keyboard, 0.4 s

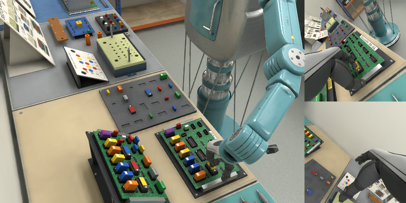R -60 386 939, 0 100 0, -91 0 -42, 96, tips 15 -12 123, 21 106 124, 4 106 125. L 199 733 523, 5 99 -12, 42 -12 -90, 27, tips 15 -17 124, 15 -74 125, 6 -43 74. Base. Camera 780, 1 67 74, 100 -1 0

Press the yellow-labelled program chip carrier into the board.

L> d1 f8 s1 z2 index 0 -2 1
